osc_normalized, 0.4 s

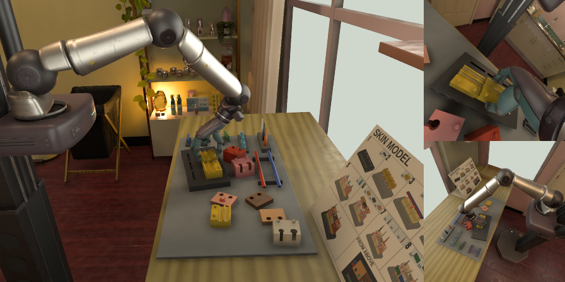R 490 194 65, 0 -1 -100, -98 -18 1, 47, tips 15 15 124, 24 77 125, 7 78 125, -10 42 56, -22 42 51. Base. Camera 516 -834 615, -1 90 -43, 100 -1 -4

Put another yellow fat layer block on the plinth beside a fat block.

[-0.001, 0.001, -0.054, 0.000, 0.000, 0.000, 0.32, 0.006, 0.000, -0.002, 0.000, 0.000, 0.000, 0.000, 0.000, 0.000, -0.002, 0.007, -0.007, 0.000, 0.000, 0.000, 0.000, 0.000, 0.000]
